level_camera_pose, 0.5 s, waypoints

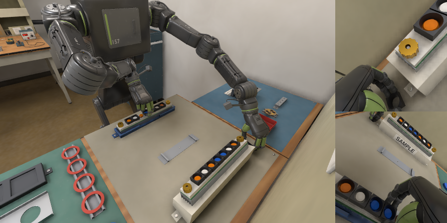R -97 466 603, 2 100 0, 62 -2 -78, 24, tips 14 27 124, 23 65 125, 6 65 124, -10 43 56, -22 42 51. L 340 502 433, 0 100 0, -45 0 89, 24, tips 15 -27 124, 23 -66 125, 6 -65 125, -10 -40 61, -21 -40 55. Base. Camera 520, 1 61 79, 100 -1 0
R476616401502600500562498422024t500500500i500500500m500500500r500500500l500500500 L585626358500600500455500589024t500500500i500500500m500500500r500500500l500500500 B500500500

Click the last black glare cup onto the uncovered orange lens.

R475620401500600500562500422009t504531488i498483495m499485494 L585626358500600500455500589009t503470489i498516495m499516494r500500497l500499496
